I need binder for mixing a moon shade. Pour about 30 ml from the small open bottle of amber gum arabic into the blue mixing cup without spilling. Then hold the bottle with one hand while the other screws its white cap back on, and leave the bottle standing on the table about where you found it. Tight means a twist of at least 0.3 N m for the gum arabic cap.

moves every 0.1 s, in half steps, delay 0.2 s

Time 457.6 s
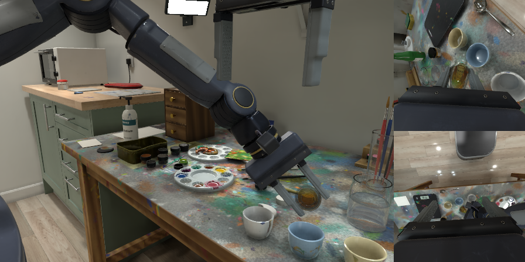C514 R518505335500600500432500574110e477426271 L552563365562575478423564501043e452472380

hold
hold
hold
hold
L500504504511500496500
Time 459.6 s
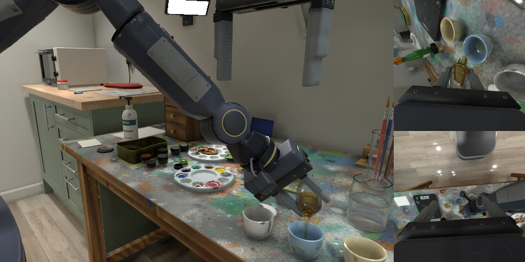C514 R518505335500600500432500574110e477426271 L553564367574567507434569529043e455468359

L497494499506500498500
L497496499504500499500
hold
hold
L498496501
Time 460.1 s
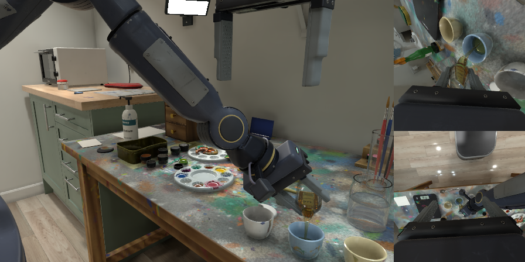C514 R518505335500600500432500574110e477426271 L553564367575565511435569533043e455468355

hold
hold
hold
hold
hold
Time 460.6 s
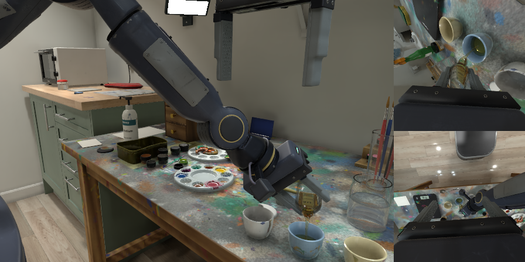C514 R518505335500600500432500574110e477426271 L553564367575565511435569533043e455468355

hold
hold
hold
L496498501
hold
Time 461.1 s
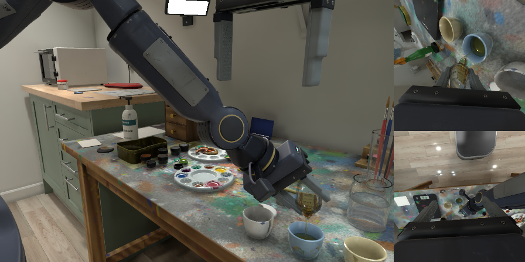C514 R518505335500600500432500574110e477426271 L553563367575565511435569533043e455468355

hold
hold
hold
hold
hold
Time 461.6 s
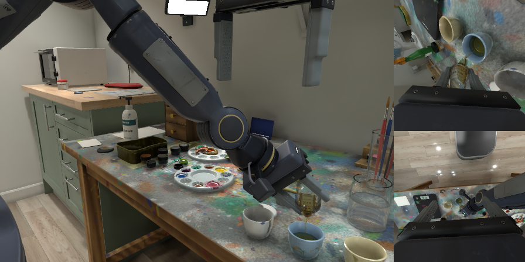C514 R518505335500600500432500574110e477426271 L553564367575565511435569533043e455468356

hold
R498498501500482500495 L498502501491500504500
R498498501500460500487 L498506501479500508500
R498500501500440500500 L498508501470500511500
R496500500500426500478 L496506500466500513500
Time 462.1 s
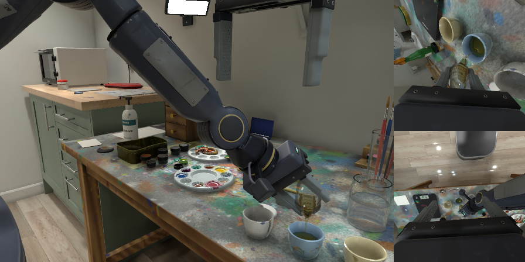C514 R518505335500600500426500567110e477426271 L553564367574567508434569529043e455468360

R496498500502416499500 L497498497464500513500
R497498499501412497480 L497490497463500514500
R497498499499412498500 L495484498464502513500
R497498499498410501490 L491478499464502513500
R496498501500410500500 L486474503463500514500
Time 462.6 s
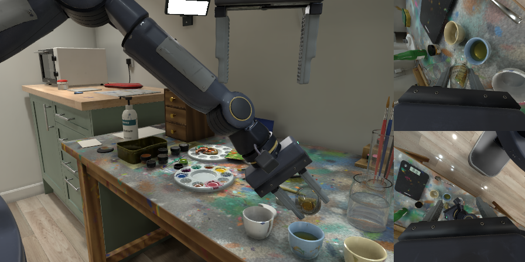C514 R518505335500600501400500501079e478427270 L553565366565575485425566507043e453472377

R496498501500410500491 L482474509463500514500
R498498501499408498500 L479476512464500513500
R498498501500410500494 L477478517464500513500
R496498500500426500500 L475480520464500513500
R499498503502440499500 L472482523463498514500
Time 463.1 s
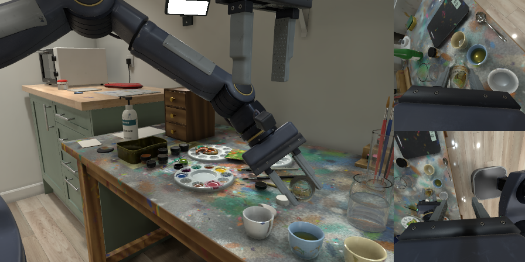C514 R518505335500600500433500426054e479427270 L549559368555573460417555487043e449475389

R511500517502460499500 L471482524464496513500
R523500534500476500500 L471484524464494511500
R538504556500476500500 L470486528464494511500
R548508572499472498500 L471488530464494511500
R552514577499468498500 L469490531464492511500
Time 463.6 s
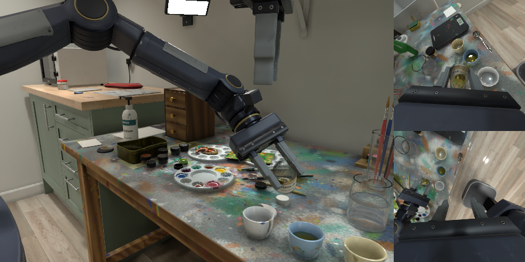C514 R522505340500600500470500405054e485429276 L542554375549562439413537468043e445481401

R550518577500466500500 L467492532466490511500
R548524576500464500500 L465494537465490509500
R544530573502464499500 L462496542465488509500
R539536569502464499500 L457506550467484508500
R535542566501464497500 L452516559468482506500
